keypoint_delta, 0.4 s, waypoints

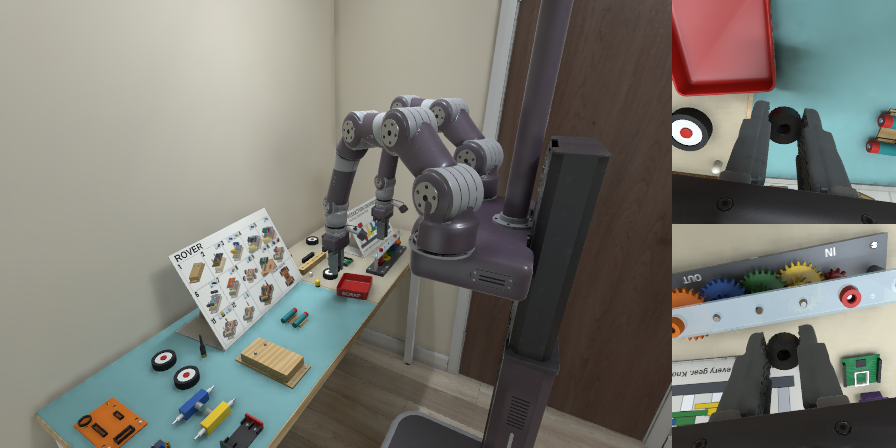R 181 566 1253, 0 100 0, -49 0 -87, 25. L -5 565 993, 0 100 0, -50 -1 -87, 25. Base. Camera 684, 0 38 92, 100 1 0

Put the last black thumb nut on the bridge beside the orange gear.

R510500511489500479513501521 L579500562513500522489499481 B500500500
